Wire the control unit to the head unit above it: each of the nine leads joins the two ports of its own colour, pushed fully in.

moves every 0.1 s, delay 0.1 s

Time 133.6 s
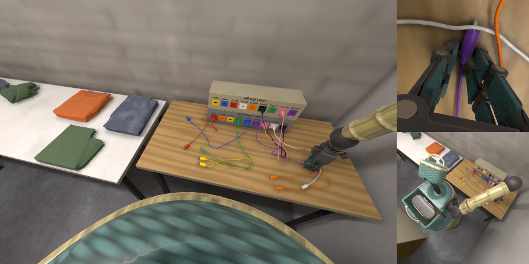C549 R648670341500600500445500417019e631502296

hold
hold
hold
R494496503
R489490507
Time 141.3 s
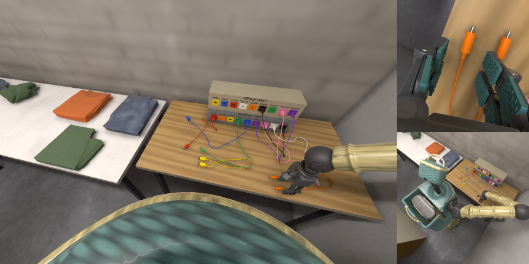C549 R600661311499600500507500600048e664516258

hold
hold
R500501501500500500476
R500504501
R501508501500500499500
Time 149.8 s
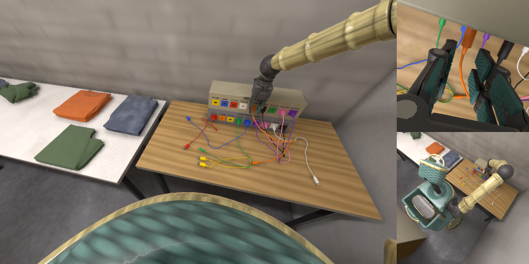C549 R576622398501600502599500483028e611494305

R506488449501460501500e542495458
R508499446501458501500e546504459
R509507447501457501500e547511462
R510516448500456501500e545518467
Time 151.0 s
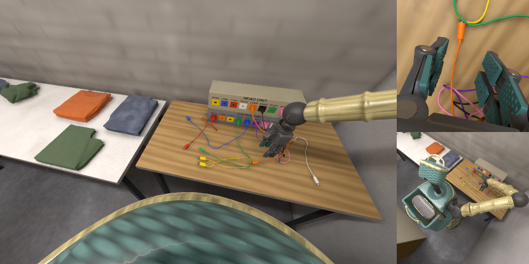C549 R584647348491600500494500600048e655516279

R500526498500497500500
R500512499
R499503500
hold
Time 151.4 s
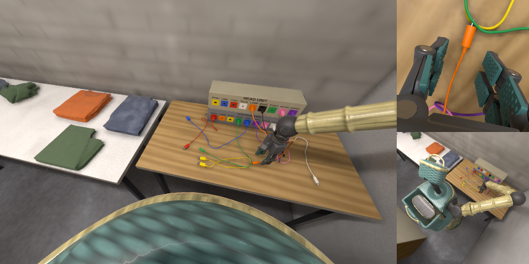C549 R584660347491600499484500599048e655524285

hold
R500504500500500500476
R500509500500499499500
R499516501
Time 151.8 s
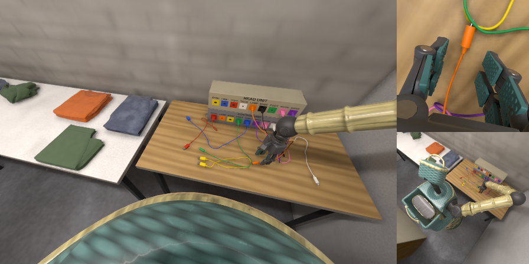C549 R584661347491600499484500599048e655524286

R499519501
R500517501e498509509
R500512500e500508505
Re500504502
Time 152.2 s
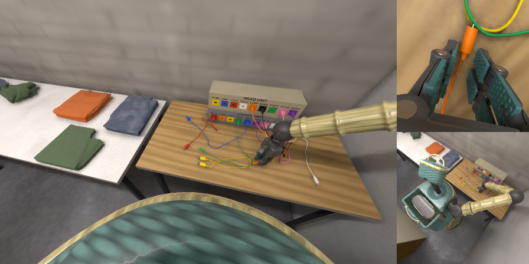C549 R584668347492600498483500599024e653527290

R500501500
R500501500500500500476
hold
hold
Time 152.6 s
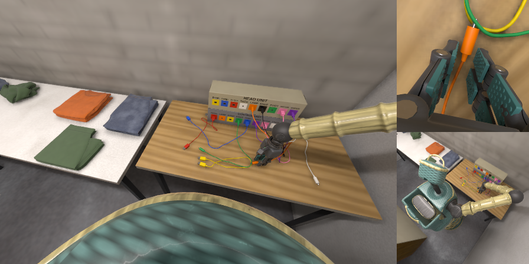C549 R584669347492600499483500599019e653528291

hold
hold
hold
R506497501
R512490502
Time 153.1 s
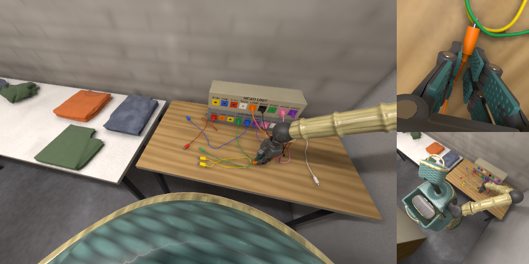C549 R584669347492600499483500599013e653528291

R510470502e508486479
R503450501500501500500e506476473
R495438504500508499500e501469474
R489434509499516499500e494466479
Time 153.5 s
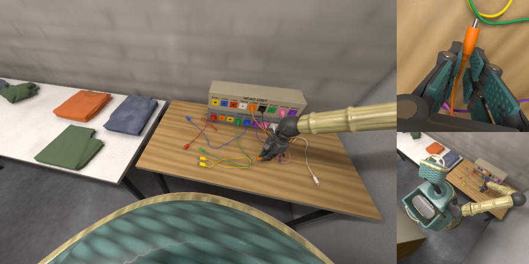C549 R587657348492600499484499599013e656522282

R483438517499525500500e485464489
R477444524500533501500e476463499
R469451531500536500500e467464512
R463459537500536500500
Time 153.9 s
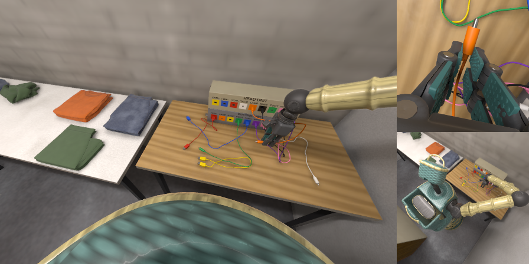C549 R581631355492600502520500598013e650507277

R459469541500536500500
R457476544501537501500
R455483545501537501500e443478535
R455490546501536500500e440484537
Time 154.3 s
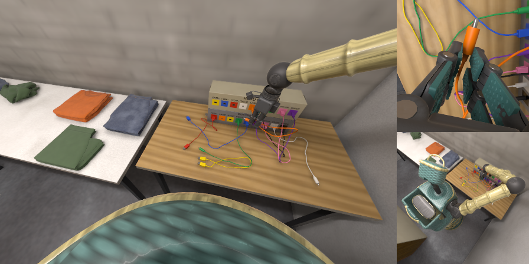C549 R564616372494600506568500573013e629493289

R456502546501536500500e435490539
R458514545501536500500e432497540
R464530540502536500500e433506541
R471544534502535500500e437514540
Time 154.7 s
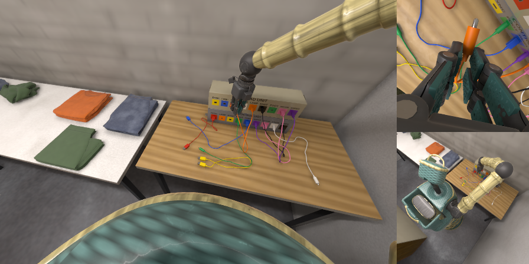C549 R547615389497600508594500533013e601488306

R481556525502531500500e446523538
R490563517502524500500
R496563510501514500500
R500557505
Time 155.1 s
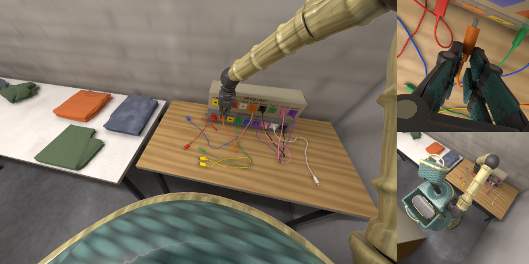C549 R535639403502600510598500481013e577498323

R502543502e492526518
R502527500e497516510
R502512499e499507504
Re500502501
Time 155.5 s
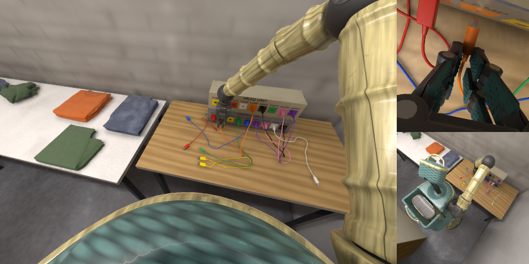C549 R535658405502600510597500476013e572509331

hold
hold
R501501500
hold
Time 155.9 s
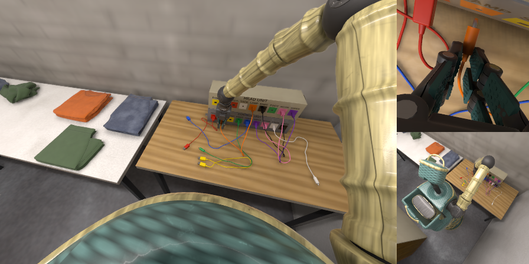C549 R535659405502599510597500477013e572509331

hold
R501500500
hold
hold
hold
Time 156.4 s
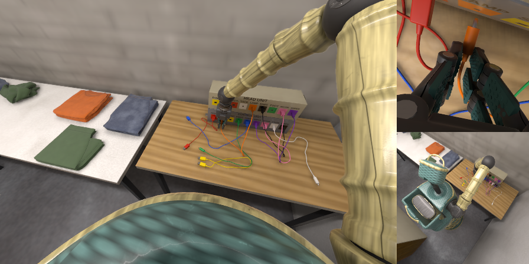C549 R535659405502599510597500477013e572510331

R499500500
R498500502501501500500
R498500503501502499500
R499499504
R500499505
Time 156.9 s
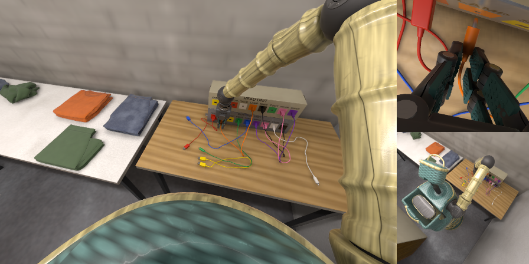C549 R535659406503599511597500475013e570510332

R501500506
R502500506
R502500505
R502500507501500500500
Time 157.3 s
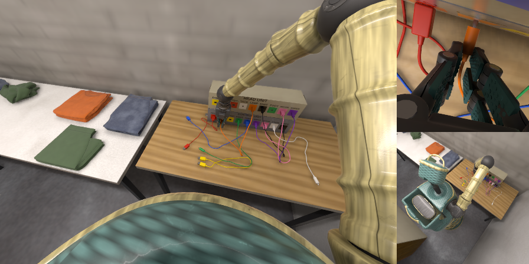C549 R535659408503599510597500475013e570511332

R502500507
R502500509
R503500510
R503500510
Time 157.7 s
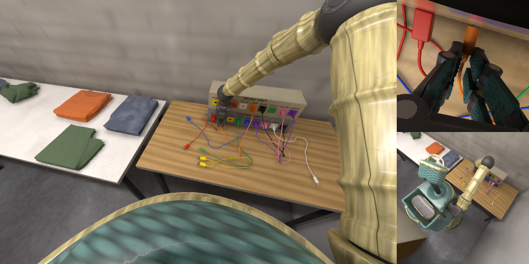C549 R536659410503599510597500475013e571512333

R503500511
R504500514
R504500516
R500502502500500500500
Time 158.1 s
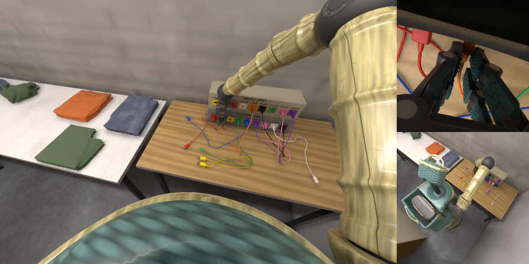C549 R536659411503600509597499475013e573513334

R501502502502500500500
hold
R501501502
hold
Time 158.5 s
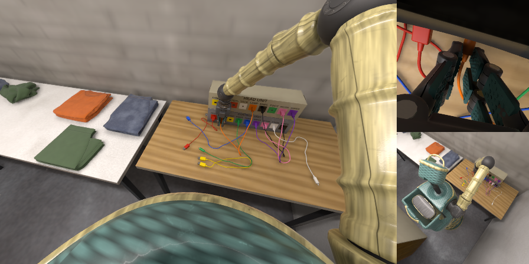C549 R536659410502600509597500476013e572512333

hold
R501500502501500500515
R501500501502500500500
R501500499
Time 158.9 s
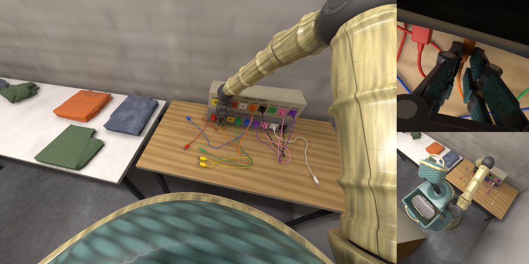C549 R536659410502600510597500476016e572512333

R499499498
R499497498
R499490496
R498480491
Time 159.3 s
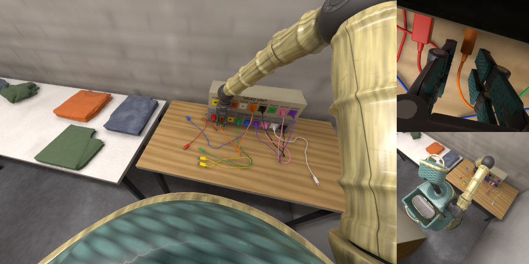C549 R536658410502599511597500476028e571511332

R491467479
R484459467500497500520e498461475
R477464456498483500500e508466475
R472475450497469500500e518477479
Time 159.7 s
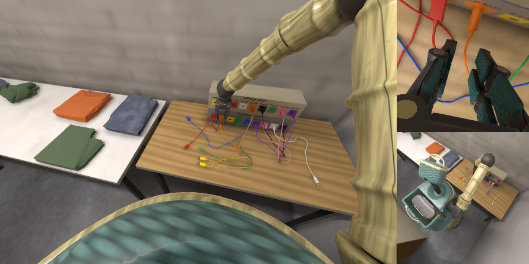C549 R532646401502599511597500477029e570499325

R470487449496461500500e521489487
R468496449495457499500e520498494
R469508451495456499500e514508503
R472522456496457499500e506517512
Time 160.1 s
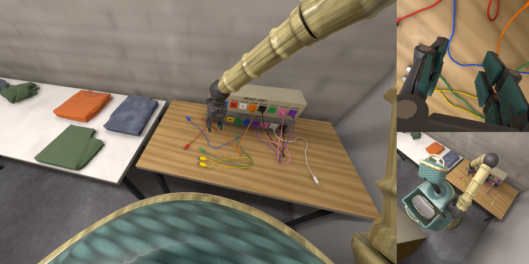C549 R519638379499600507595499531048e576492318

R480538468496462499500e498527521
R487548479497469499500e492534526
R493542489498482499500e491528521
R497528495e491517513
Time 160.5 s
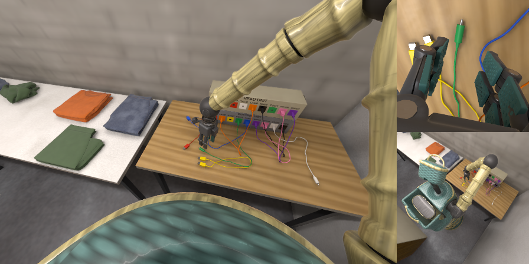C549 R510653365499600501564500577048e576501326

R500512498e496508506
R500503500
hold
hold
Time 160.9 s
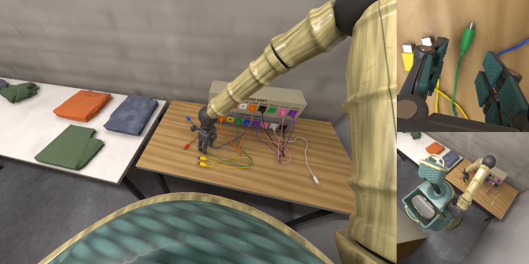C549 R510660364499600500560500580048e573506329

hold
hold
R499499500
hold
R499499500
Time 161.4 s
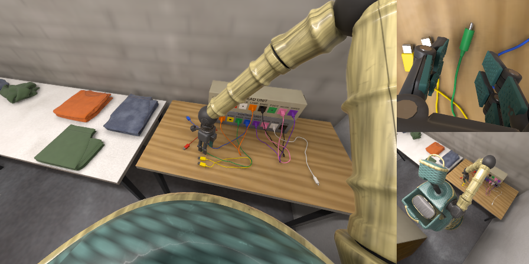C549 R509660364499600500560500580048e573506329

hold
hold
hold
R500502500500500500476
R500506499
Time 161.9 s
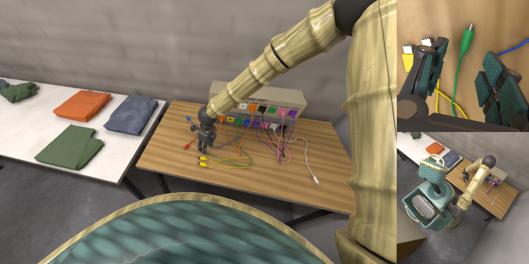C549 R509660364499600500560500580048e573506329

R500511499
R500514500500501499500
R500516501
R500515500
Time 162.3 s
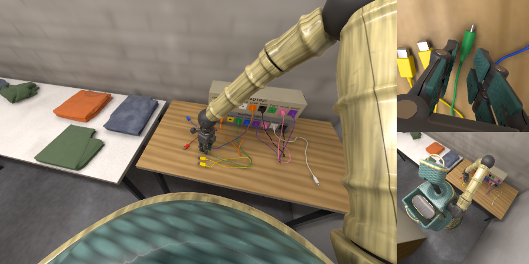C549 R509665364500600500560500580024e571508331

R500512499
R500508499
R500503500
hold
